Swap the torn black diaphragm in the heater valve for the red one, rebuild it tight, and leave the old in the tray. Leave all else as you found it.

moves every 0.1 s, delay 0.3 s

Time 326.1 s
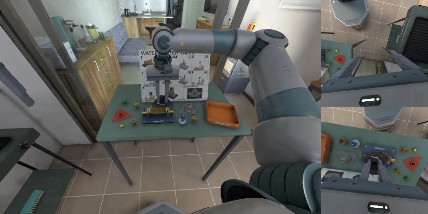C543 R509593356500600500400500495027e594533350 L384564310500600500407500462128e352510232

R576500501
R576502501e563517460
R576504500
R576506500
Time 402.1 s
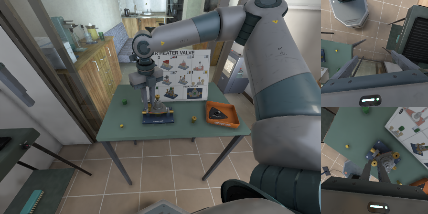C543 R489596350500600500593500536023e573512349 L384564310500600500407500462128e352510232

R501500499500584501500
R501500499500572501500
R501500499500549500500
hold
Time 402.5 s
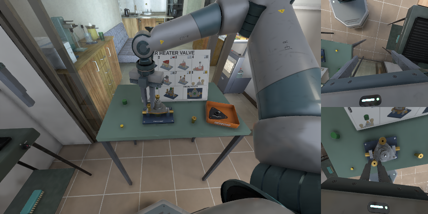C543 R489596350500600500587500450023e571504345 L384564310500600500407500462128e352510232

R501500499500510500500
hold
hold
hold
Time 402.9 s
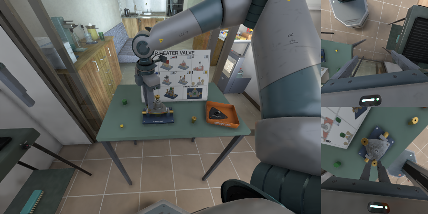C543 R489596350500600500550500413023e570501343 L384564310500600500407500462128e352510232

R501500499500475500510
R501500499500450500509e504516509
R501500499500428500500
R501499500500420500500
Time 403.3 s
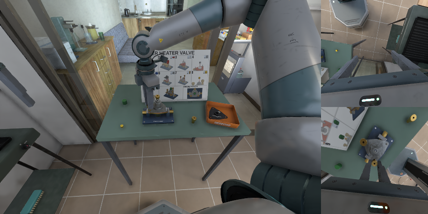C543 R489596350500600500548500412023e570501343 L384564310500600500407500462128e352510232

R501499500500417500500e506525512
R501499500500417500500
R501499500500417501500
R501499499500419501500e504523510
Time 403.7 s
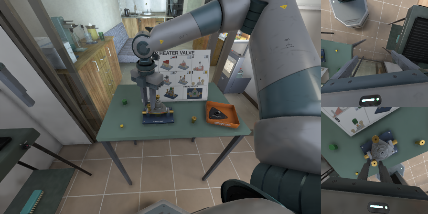C543 R489596349500600500594500466032e572508347 L384564310500600500407500462128e352510232

R501499499500419501500
R501499499501420500500
R501499499501420500500e501518507
R500499499500420500500
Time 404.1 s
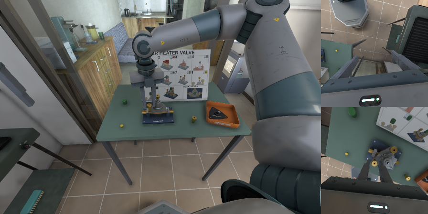C543 R489596350500600500586500551032e574515350 L384564310500600500407500462128e352510232

R501499499500420500500
R501500499500420500500e500519507
R501500500500421500500
R501500499500421500500e499515505
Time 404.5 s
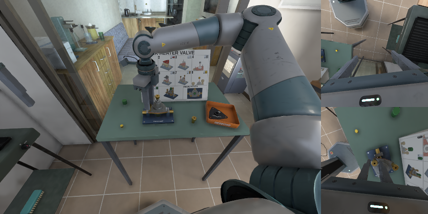C543 R489596349500600500518500598032e574520352 L384564310500600500407500462128e352510232

R501499500500421500500
R501499499500420500500
R501499499500420500500e498516505
R501500499500420500500
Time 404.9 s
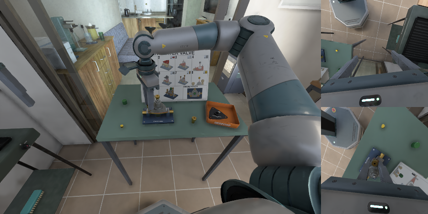C543 R489596349500600500438500578032e575525354 L384564310500600500407500462128e352510232

R501499500501420500500
R501500499501420500500e498514504
R501499499501427500500
R501499499500449500500
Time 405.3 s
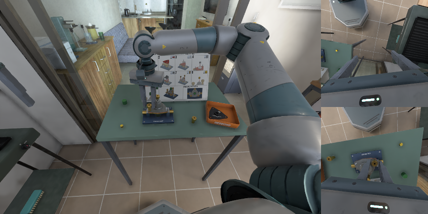C543 R489596349500600500400500504032e575530355 L384564310500600500407500462128e352510232

R501499499500479500468
R501499500500517500500
R501500499500548500500e498492498
R501500500500567500500
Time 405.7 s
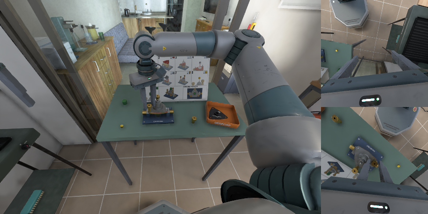C543 R490596349500600500422500437032e574534356 L384564310500600500407500462128e352510232

R501500500500576500500
R501500500500578500500e499485496
R501500500500580500500
R501500500500580500500
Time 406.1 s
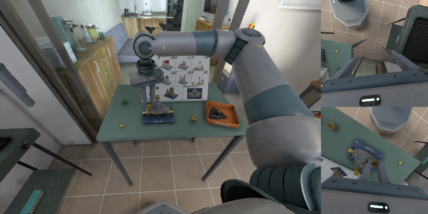C543 R489596350500600500402500478022e575531355 L384564310500600500407500462128e352510232

R501500500500580500500e499486496
R501500500500580500500
R502500500500580500500e499484495
R502500499500580501500
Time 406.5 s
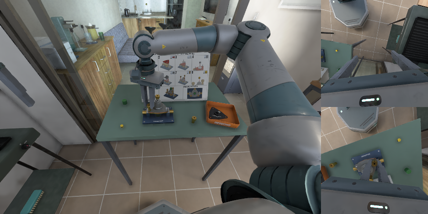C543 R489596350500600500419500559022e574526354 L384564310500600500407500462128e352510232

R502500499500580501500
R502500499500580501500e498483494
R502500499500580501500
R502500499500579500500
